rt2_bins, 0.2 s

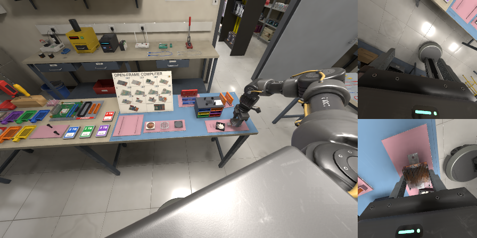R 449 -601 50, 0 0 -100, -93 37 0, 57. L 479 415 437, 0 0 -100, 0 -100 0, 110. Base. Camera 123 -31 703, 59 -25 -77, -39 -92 0

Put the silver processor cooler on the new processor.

0 128 137 152 128 128 131 140 128 128 128 128 128 128 0 128 128 128
